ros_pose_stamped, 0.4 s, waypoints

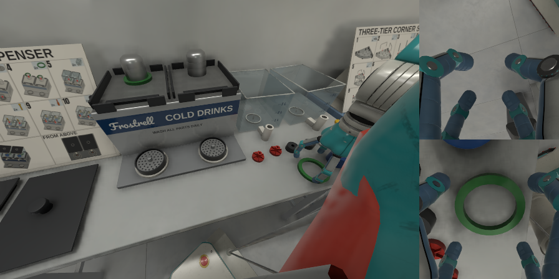R 109 -413 775, -1 1 -100, -28 96 1, 96, tips 0 -55 123, 55 0 123, 0 54 123, -54 0 123. L 272 429 943, 1 0 -100, 0 -100 0, 45, tips 0 30 123, 29 0 123, 0 -29 123, -29 0 123. Base. Head -40 47. Camera 137 -51 1095, 52 -44 -73, -64 -77 0
right_pose: {position: {x: 0.1092, y: -0.4126, z: 0.7748}, orientation: {x: 0.141, y: -0.990, z: -0.006, w: 0.003}}
right_gripper: {position: 0.0958}
right_thumb: {thumb_x: 0.0000, thumb_y: -0.0548, thumb_z: 0.1232}
right_index: {index_x: 0.0546, index_y: 0.0000, index_z: 0.1232}
right_middle: {middle_x: 0.0000, middle_y: 0.0544, middle_z: 0.1232}
right_ring: {ring_x: -0.0541, ring_y: 0.0000, ring_z: 0.1232}
left_pose: {position: {x: 0.2720, y: 0.4285, z: 0.9435}, orientation: {x: -1.000, y: 0.000, z: -0.005, w: 0.001}}
left_gripper: {position: 0.0452}
left_thumb: {thumb_x: 0.0000, thumb_y: 0.0296, thumb_z: 0.1232}
left_index: {index_x: 0.0291, index_y: 0.0000, index_z: 0.1229}
left_middle: {middle_x: 0.0000, middle_y: -0.0291, middle_z: 0.1229}
left_ring: {ring_x: -0.0291, ring_y: 0.0000, ring_z: 0.1229}
base: {forward: 0.0000, left: 0.0000, turn_left: 0.000}
head: {pan: -0.693, tilt: 0.820}

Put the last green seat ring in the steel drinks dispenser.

right_pose: {position: {x: 0.1098, y: -0.4122, z: 0.7490}, orientation: {x: 0.141, y: -0.990, z: -0.009, w: 0.000}}
right_gripper: {position: 0.0962}
right_thumb: {thumb_x: 0.0000, thumb_y: -0.0549, thumb_z: 0.1232}
right_index: {index_x: 0.0551, index_y: 0.0000, index_z: 0.1231}
right_middle: {middle_x: 0.0000, middle_y: 0.0543, middle_z: 0.1231}
right_ring: {ring_x: -0.0544, ring_y: 0.0000, ring_z: 0.1231}
left_pose: {position: {x: 0.2723, y: 0.4285, z: 0.9434}, orientation: {x: -1.000, y: 0.000, z: -0.004, w: 0.001}}
left_gripper: {position: 0.0461}
left_index: {index_x: 0.0297, index_y: 0.0000, index_z: 0.1226}
left_middle: {middle_x: 0.0000, middle_y: -0.0296, middle_z: 0.1226}
left_ring: {ring_x: -0.0296, ring_y: 0.0000, ring_z: 0.1226}
